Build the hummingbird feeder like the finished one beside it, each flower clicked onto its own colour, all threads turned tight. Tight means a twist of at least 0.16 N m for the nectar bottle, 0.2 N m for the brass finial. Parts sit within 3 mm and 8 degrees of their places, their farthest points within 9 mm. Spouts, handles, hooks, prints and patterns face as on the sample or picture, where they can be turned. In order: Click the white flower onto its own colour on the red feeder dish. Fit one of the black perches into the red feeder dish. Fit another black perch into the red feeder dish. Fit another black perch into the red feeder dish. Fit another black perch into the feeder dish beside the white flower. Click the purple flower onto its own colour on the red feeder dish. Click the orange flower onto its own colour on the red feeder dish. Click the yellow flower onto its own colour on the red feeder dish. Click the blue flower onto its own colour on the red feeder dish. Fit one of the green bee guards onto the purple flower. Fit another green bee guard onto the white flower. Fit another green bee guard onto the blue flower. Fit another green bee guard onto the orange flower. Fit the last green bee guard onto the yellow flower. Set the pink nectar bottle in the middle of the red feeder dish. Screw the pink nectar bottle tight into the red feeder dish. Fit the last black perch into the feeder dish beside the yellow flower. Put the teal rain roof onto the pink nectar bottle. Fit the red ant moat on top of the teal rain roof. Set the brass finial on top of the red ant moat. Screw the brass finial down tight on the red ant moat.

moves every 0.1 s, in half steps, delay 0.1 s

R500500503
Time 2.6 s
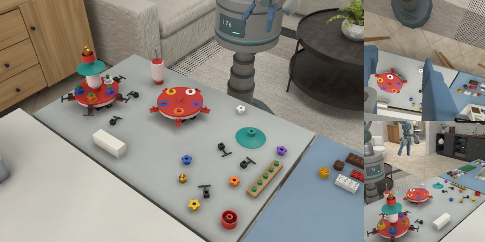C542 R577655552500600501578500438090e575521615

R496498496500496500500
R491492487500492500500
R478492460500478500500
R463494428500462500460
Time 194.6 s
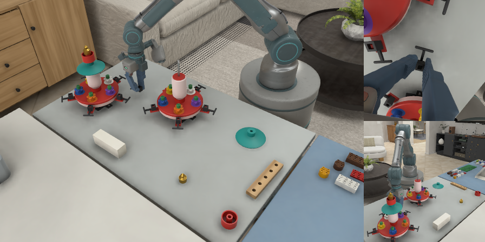C542 R453712540500600500567500575017e535591550

R610472488499532499500
R604490488500530497500
R574508493500520497500
R540520497499510499500
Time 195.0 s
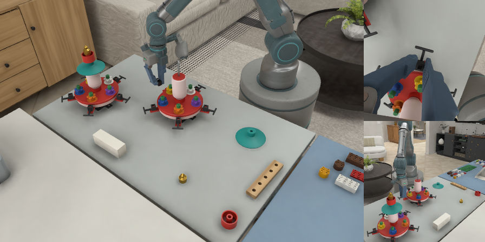C542 R475705537499600500581501558017e553579550

R516518500499504499500
hold
hold
hold
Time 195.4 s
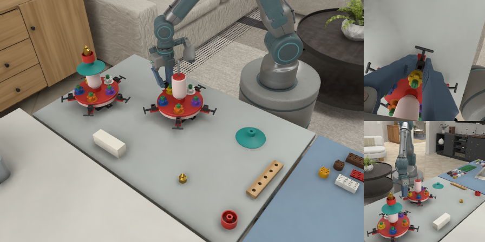C542 R480708537500600500584500554017e554579550

R501502501
R501504501500502500500
R501506501
R501508501
R501510501
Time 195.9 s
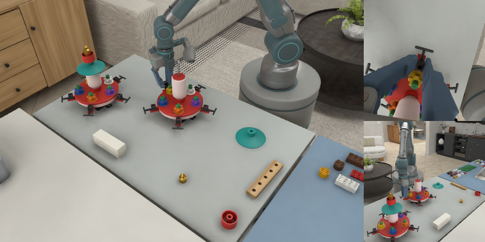C542 R480708537500600500585500553017e554579550

R501510501
R504510502
R504512502
R504514502
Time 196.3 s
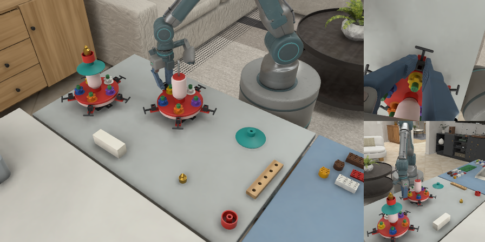C542 R480710537500600500585500553017e553580550

R501516501
R503518503
R503518503
R504518502
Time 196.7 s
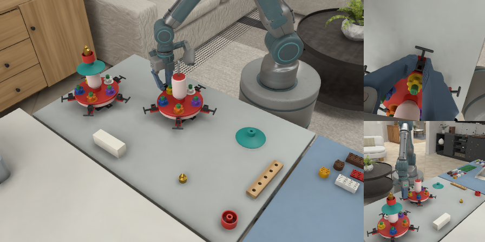C542 R480712537500600500585500553017e551580550

R504518502
R503518500
R504522502
R503502500
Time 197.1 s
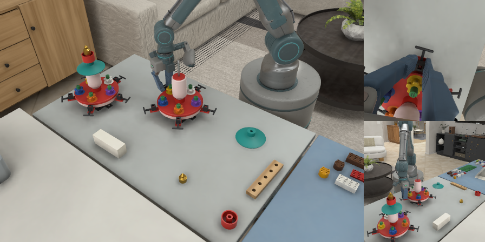C542 R480713537500600500585500553017e550581550

hold
hold
hold
hold
hold
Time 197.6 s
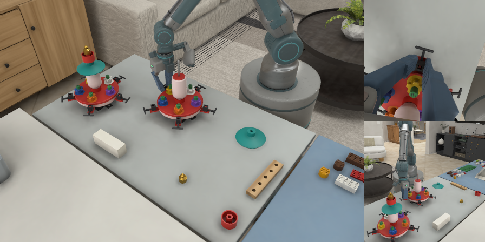C542 R480713537500600500585500553017e551581549

R503500500
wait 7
R503500500500500500511
hold
hold
hold
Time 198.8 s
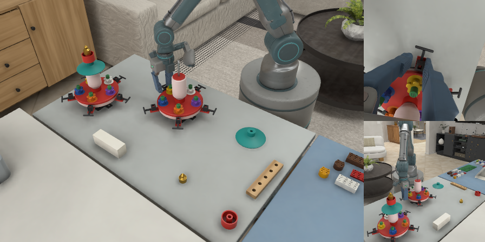C542 R480713536500600501585500553029e551581549

hold
R504486502
R505464503
R505430506499500501500
R507402505
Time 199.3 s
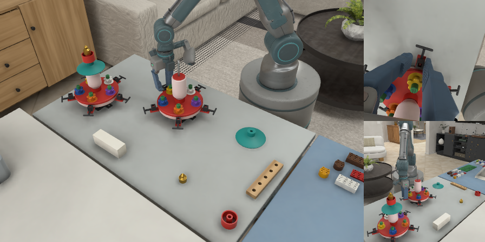C542 R480709536500600501585500553029e553579550

R517386501500498500500
R531382499500494500500
R558396494500486500500
R589418488500480497500
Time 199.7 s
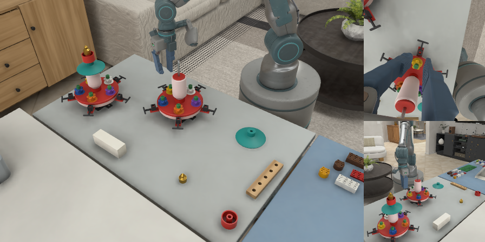C542 R483686536499600500583501555029e569573552

R609450478500476497500
R620478469499472499512
R622504459500468500500
R619522454501468499500
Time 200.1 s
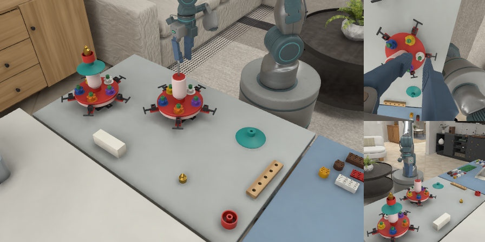C542 R504674532499600500573501568029e592568554

R611536445500468497500
R604544437497470497500
R599550431497470497500
R594556425499470499500
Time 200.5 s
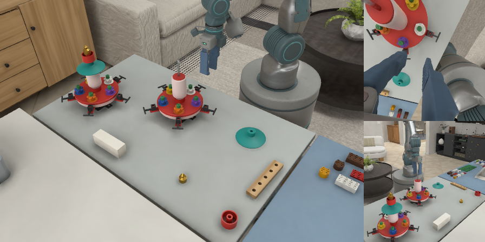C542 R527680521499600501555500583041e607568559

R584560417499470499500
R579564414497472497500
R572566410497472497500
R567568406497472497500
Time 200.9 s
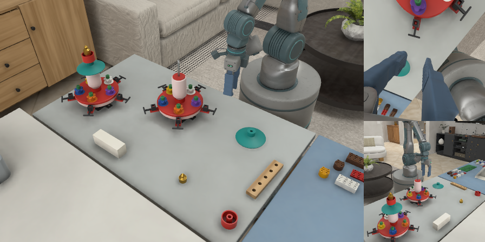C542 R545692504499600501537499593041e603568559

R560568407497474497500
R552568411497476500500
R538556432497482500500
R525542456497490497500
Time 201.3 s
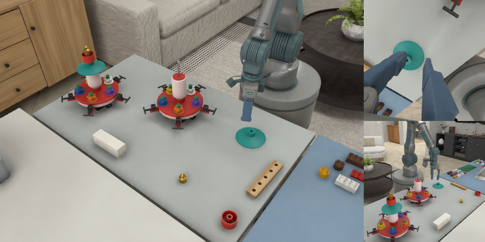C542 R557706485499600501518499598041e592569544

R513524481497496497500
R506510495
hold
hold
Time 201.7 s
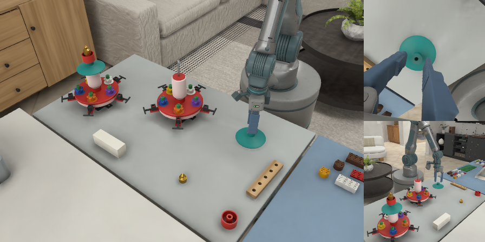C542 R560711479500600501514499599041e589571536

R501510499
R503518497
R503524497
R503524500
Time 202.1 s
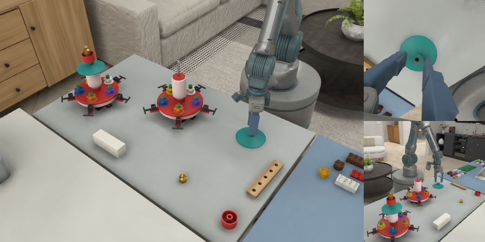C542 R560713479500600500514500599041e589571534

R501522501
R501520501
R501514499
R500508497499500501460
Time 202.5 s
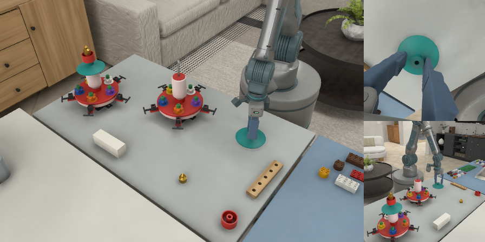C542 R560718478500600500514500599041e586572529

hold
R501502501
hold
R501498501
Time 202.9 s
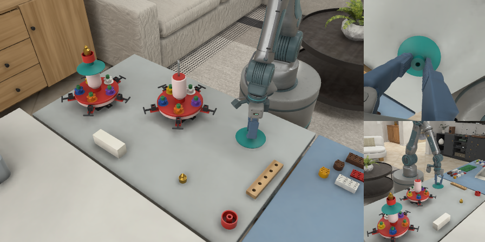C542 R560719478500600500514500599028e586573528

R498484504
R491462508
R475434520
R456410531
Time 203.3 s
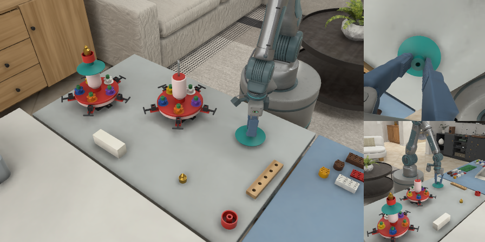C542 R559715478500600500514500599028e587572532

R441400539
R434400543
R429404544
R426404546
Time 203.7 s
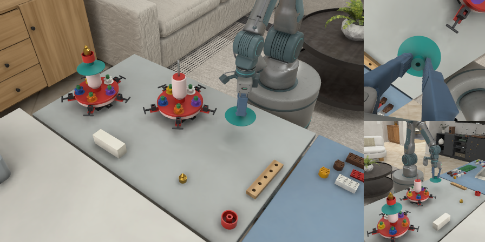C542 R548695485500600499514501599028e594568549

R423406549
R422408550
R420412552
R419416553
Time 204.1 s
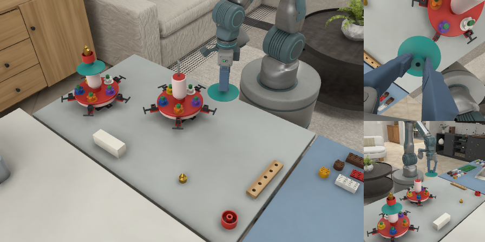C542 R531675494500600498514501599028e600568556

R416420553
R414422554
R409430557
R408442560503500500500
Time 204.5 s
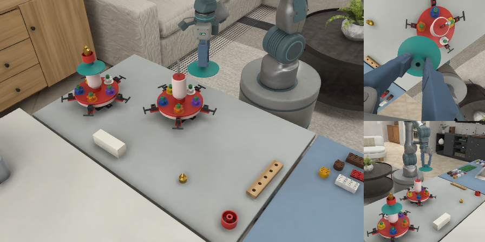C542 R514657504500600498514502599028e598568555

R416474553
R432506544
R457530527
R482538513
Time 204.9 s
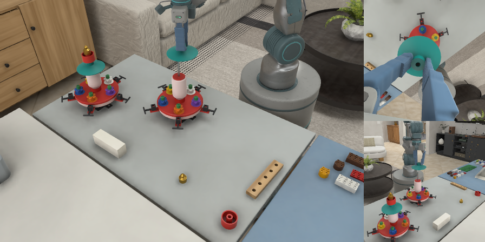C542 R496650514501600499513501599028e588569552

R497528505
hold
hold
hold
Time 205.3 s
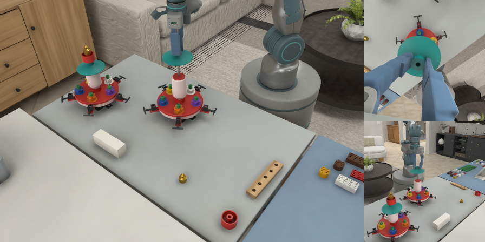C542 R493655516500600500514500599028e585569551

R504504499
R506506498
R507508499
R506510500
R504512502
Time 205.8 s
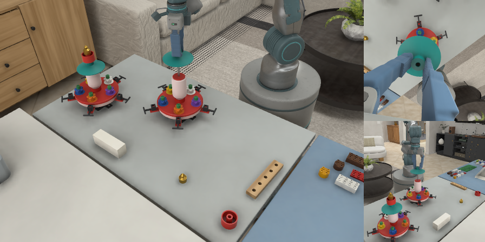C542 R494656515500600500514500599028e585569551

R501512501
R501510501
R503510503
R504512502
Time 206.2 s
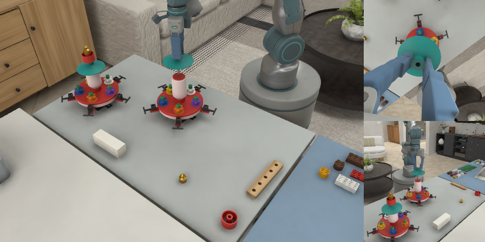C542 R494659515500600500514500599028e585569551

R504512502
R503510503501500501500
R503506503
hold
